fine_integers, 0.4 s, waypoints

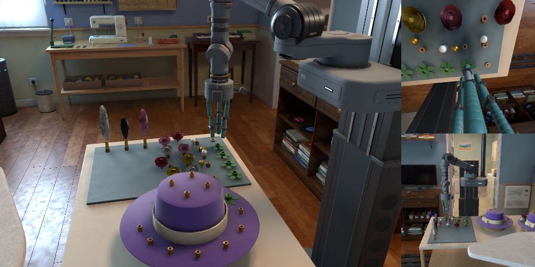R 343 -257 835, -1 0 -100, 63 -78 -1, 29. Camera 652 831 1336, -20 -89 -41, -98 22 0
34258,-25739,83513,-29575,-10471,65,2900

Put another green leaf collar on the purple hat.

34202,-25857,79594,-29623,-10484,-53,2900
